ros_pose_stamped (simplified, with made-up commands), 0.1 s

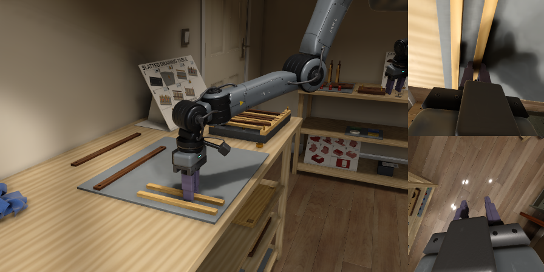R 408 -378 144, 29 -20 -94, -10 -98 18, 40. L -22 712 23, 0 0 -100, 72 -70 0, 16. Base. Camera -825 956 469, 89 -31 -32, -33 -94 0
right_pose: {position: {x: 0.4079, y: -0.3777, z: 0.1435}, orientation: {x: 0.983, y: -0.039, z: 0.152, w: 0.096}}
right_gripper: {position: 0.0401}
left_pose: {position: {x: -0.0217, y: 0.7121, z: 0.0231}, orientation: {x: -0.921, y: -0.390, z: 0.002, w: 0.000}}
left_gripper: {position: 0.0161}
base: {forward: 0.0000, left: 0.0000, turn_left: 0.000}

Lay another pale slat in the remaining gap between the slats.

right_pose: {position: {x: 0.4079, y: -0.3776, z: 0.1436}, orientation: {x: 0.983, y: -0.038, z: 0.152, w: 0.096}}
left_pose: {position: {x: -0.0217, y: 0.7121, z: 0.0371}, orientation: {x: -0.921, y: -0.390, z: 0.002, w: 0.001}}
left_gripper: {position: 0.0112}
